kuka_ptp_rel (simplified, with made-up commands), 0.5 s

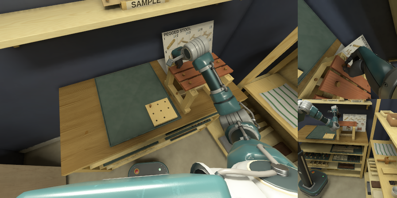R joints 35 33 -24 102 28 -82 2, 616 -205 1106, 12 -23 -97, 94 34 3, 1, tips 15 35 124, 16 57 125, 6 45 63, -10 42 56, -22 42 51. Torso joints 879. Base. Head -4 59. Camera 122 -9 1585, 51 -3 -86, -7 -100 0

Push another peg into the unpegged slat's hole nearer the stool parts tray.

PTP_REL {A1 -1.13, A2 -0.09, A3 -0.24, A4 -0.68, A5 -0.62, A6 1.67, A7 -0.05}
GRIP(0.0)
